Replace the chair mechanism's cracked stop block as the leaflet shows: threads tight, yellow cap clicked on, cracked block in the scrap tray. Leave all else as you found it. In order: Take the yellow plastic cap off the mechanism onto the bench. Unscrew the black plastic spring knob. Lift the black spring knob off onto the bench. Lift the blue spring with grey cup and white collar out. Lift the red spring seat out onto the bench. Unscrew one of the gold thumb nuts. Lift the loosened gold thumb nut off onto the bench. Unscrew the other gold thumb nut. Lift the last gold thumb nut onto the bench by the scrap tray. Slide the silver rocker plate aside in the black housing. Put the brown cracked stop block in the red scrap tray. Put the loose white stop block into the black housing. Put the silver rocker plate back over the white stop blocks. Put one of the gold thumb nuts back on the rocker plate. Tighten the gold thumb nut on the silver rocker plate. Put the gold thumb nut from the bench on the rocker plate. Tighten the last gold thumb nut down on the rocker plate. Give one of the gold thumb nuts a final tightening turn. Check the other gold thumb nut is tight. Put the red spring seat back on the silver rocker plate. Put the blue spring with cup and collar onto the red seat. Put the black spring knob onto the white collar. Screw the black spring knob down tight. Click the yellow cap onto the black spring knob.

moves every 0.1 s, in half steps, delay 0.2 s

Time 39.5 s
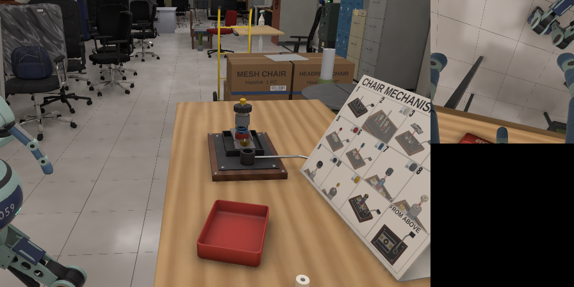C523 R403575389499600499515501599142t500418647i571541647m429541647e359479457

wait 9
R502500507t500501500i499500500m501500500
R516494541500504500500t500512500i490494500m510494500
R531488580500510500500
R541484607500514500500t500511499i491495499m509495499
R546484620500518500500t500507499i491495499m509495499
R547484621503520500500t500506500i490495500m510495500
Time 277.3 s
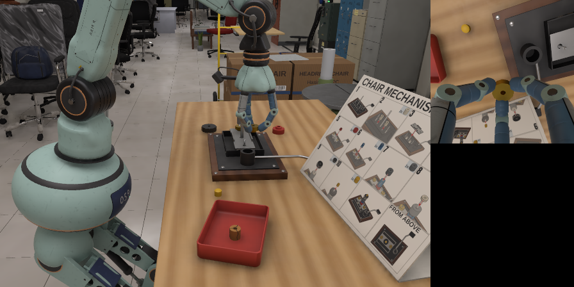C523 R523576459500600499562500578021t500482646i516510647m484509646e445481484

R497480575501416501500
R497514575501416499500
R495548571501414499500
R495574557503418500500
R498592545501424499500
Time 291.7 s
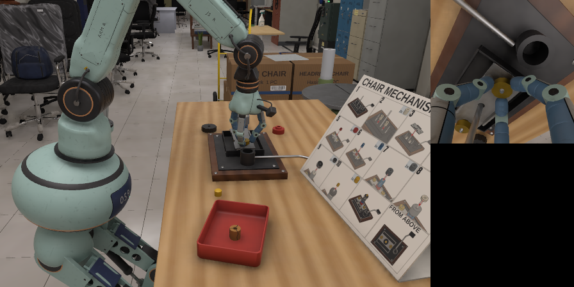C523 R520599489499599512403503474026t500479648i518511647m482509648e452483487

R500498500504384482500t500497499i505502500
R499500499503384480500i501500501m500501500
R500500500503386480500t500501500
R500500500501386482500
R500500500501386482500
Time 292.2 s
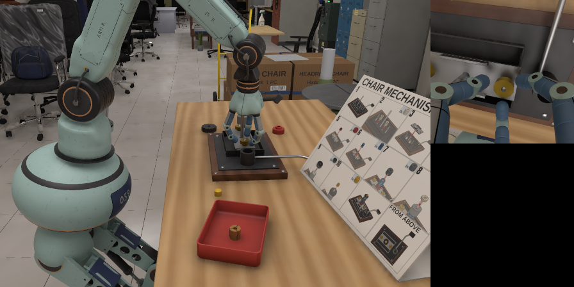C523 R520598489499599516477516404038t500473646i524514647m477513647e452483486

R500500500503386480500
R500500500503386480500
R500500500501384479500
R500500500501384479500
R500500500501386479500
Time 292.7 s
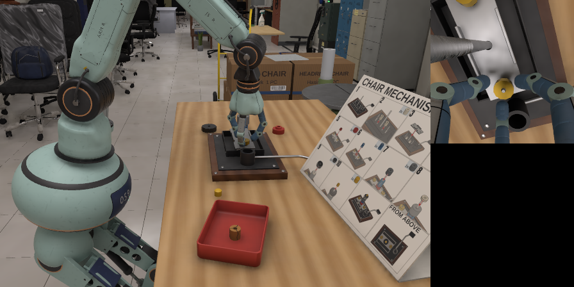C523 R520598489499599517576512436036t500474646i523513647m477513647e453484486

R500500500501386482500
R500500500501386482500
R500502500501386479500
R500500500501386479500
R500500500500384480500
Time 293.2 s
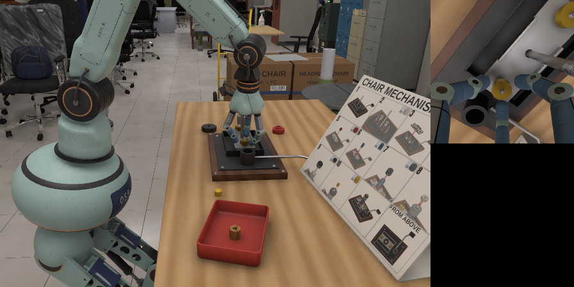C523 R520598489499599517593495536036t500474646i523513647m478513647e453484486

R500500500500384480500
R500500500503386480500
R500500500503386480500
R500500500500386480500
R500500500500386480500
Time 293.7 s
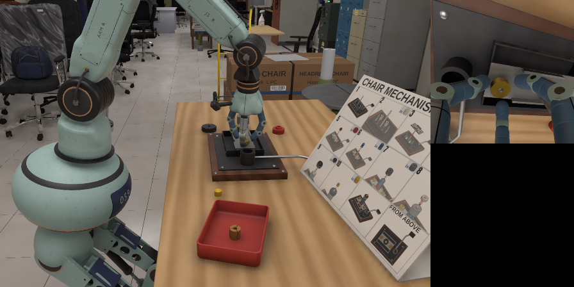C523 R520598489499599517510483598036t500474646i523513647m478513647e452484486

R500500500501386479500
R500504500501384479500
R500504500501410484500
R500502500501456493500
R500500500500488497500
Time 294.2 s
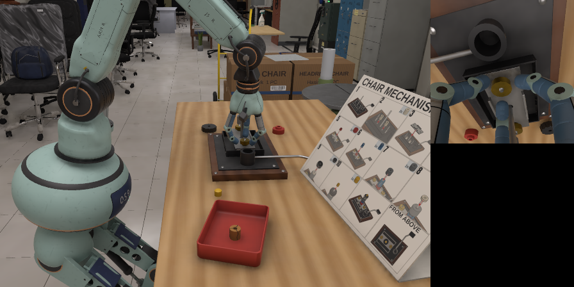C523 R520599489499599516418490556036t500474646i523513647m478513647e453484486

hold
hold
R500502500500502500500t500505500i495497500m505497500
R500504500499504501500
R500504500492504500500t500505500i495497500m505497500
R500502503486504500500t500505500i495497500m505497500
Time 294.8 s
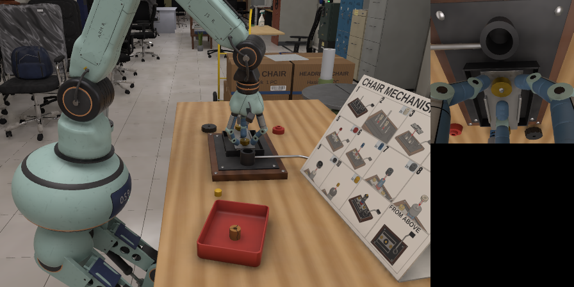C523 R520599489500599516412492547035t500475646i522513647m478513647e453484486

R500500503489506500500t500505500i495497500m505497500
R500500500496516501500t500499500i495497500m500500499
R500500500497554506500t500505498i493496497m506496497
R500500500499594510500t500510495i488493493m512492493
R500500500499610510500t500515493i483492490m518488490
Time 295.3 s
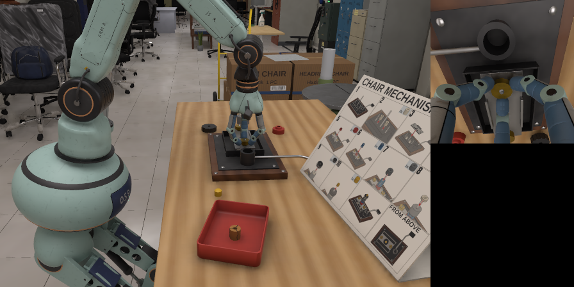C523 R521599489500600509416495554024t500479647i517509648m483510648e452483488

R500500500500614511500
R500498500500614511500m516488491
R500498500500616511500t500513494i485491491
R499498499500618511500
R499498499499614513500
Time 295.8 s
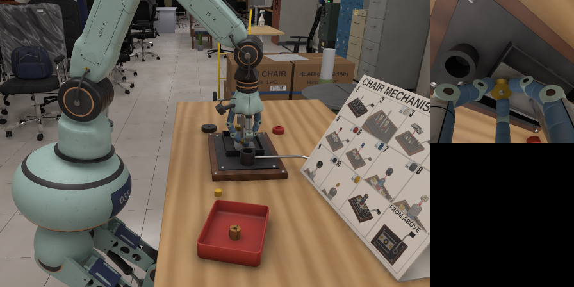C523 R521600489500600509498491600021t500481646i515509647m484510647e452483488

R499498499499616513500
R497498500500614511500
R497498500500616511500i484491490m514487491
R497498500500614511500
R497498500500614511500
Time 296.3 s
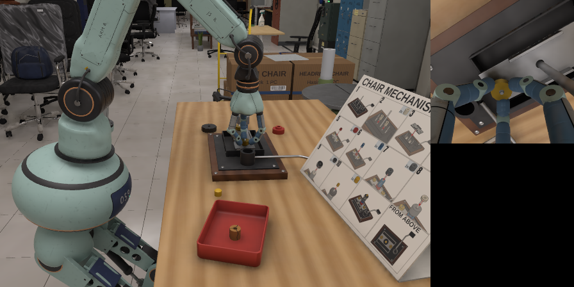C523 R521600489500600509588496547021t500481646i515509647m485510646e452483488

R496498501500614511500
R496498501500616511500
R496498501502614513500
R497498503502614513500m513487492
R497498503500616511500
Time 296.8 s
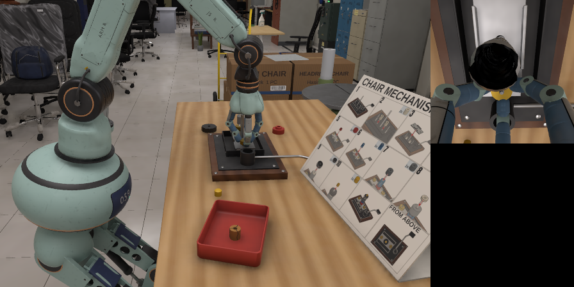C523 R521600489500600508583504445021t500481646i515509647m485510646e452483488

R497498503500618511500
R497498503500614511500
R497498503500614511500
R499498504500616511500
R499498504499616510500
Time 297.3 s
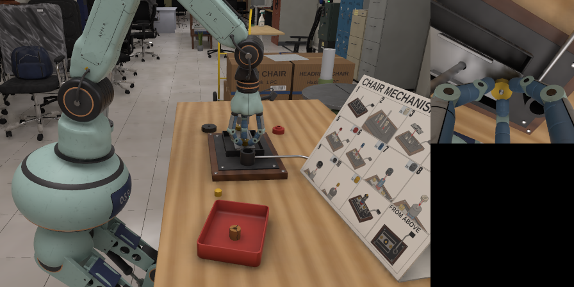C523 R521600489499600508501508400021t500480646i515509646m485510646e453484488

R499498504499616510500
R500498503502614510500
R500498503502608510500
R500498503500568506500i485490491m513487492
hold
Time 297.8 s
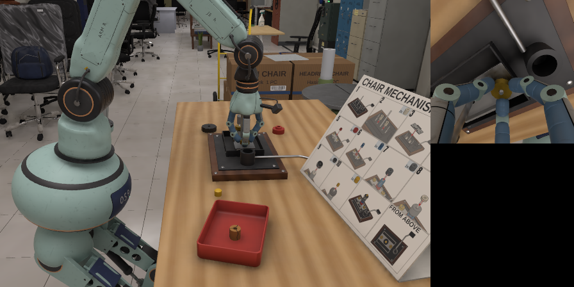C523 R520600489499600509408503462021t500480646i515509646m484509646e453484488

R500498503500504500500
hold
R501498501
Rt500510496i489493494m510491494
R501496501503496500500t500503498i496497498m504497498
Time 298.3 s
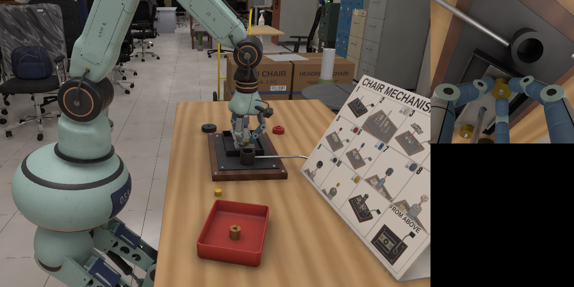C523 R520600489500600509400500491021t500480646i515509646m484509646e452483488

R501494501506486500500t500499500i501500500m499500500
R501494501508448494500t500497500i503501500m497501500
R501494499510408487500t500495500i504502500m496502500
R501496499508390483500t500494500i505502499m494504500
R500498500507384482500t500497500i505502499
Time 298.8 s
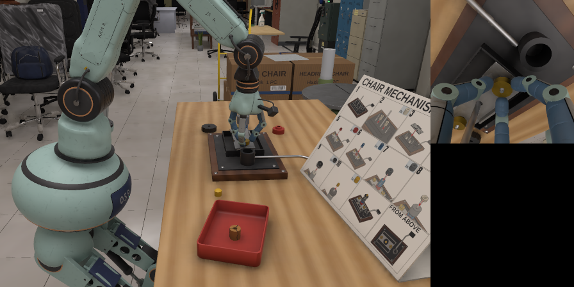C523 R520599489499599513406504466026t500478647i518511647m483509647e453484487

R500498500504384482500i503502500m497502500
R500498500503384480500
R500500500503384480500
R499500499501386482500
R500500500501386482500
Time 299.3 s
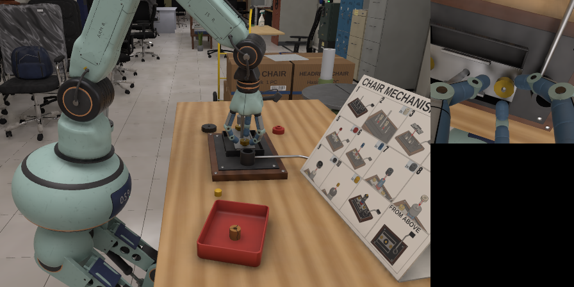C523 R521598489499599516488516402037t500474647i523513646m477513647e452483486

R500500500501386479500
R500502500501384479500
R500500500501386482500
R500500500501384482500
R500500500503386480500
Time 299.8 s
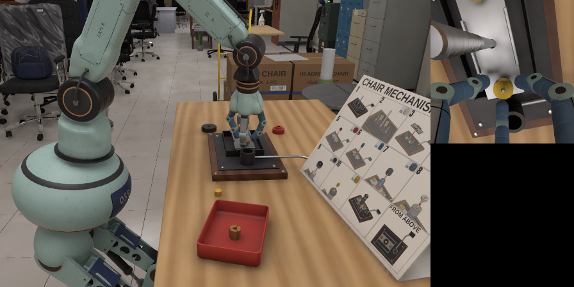C523 R520598489499599516582510444037t500474647i523513646m477513647e452483486

R500500500501384479500
R500500500501384479500
R500500500501386482500
R500500500501384482500
R500500500501386479500
